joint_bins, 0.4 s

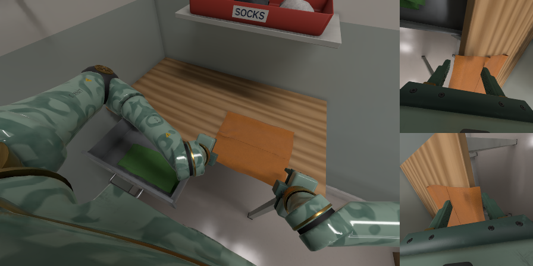R joints 91 34 -121 139 57 -110 65, 399 -134 839, 63 0 -78, -78 2 -63, 65. L joints 81 35 -111 137 57 -113 55, 403 115 834, 61 -2 -79, 79 -2 61, 67. Torso joints 277. Base. Head 26 54. Camera 157 32 1302, 52 25 -81, 44 -90 0

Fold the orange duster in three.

117 125 121 111 108 141 123 162 124 125 118 114 109 144 124 161 127 128 128 128 128 128
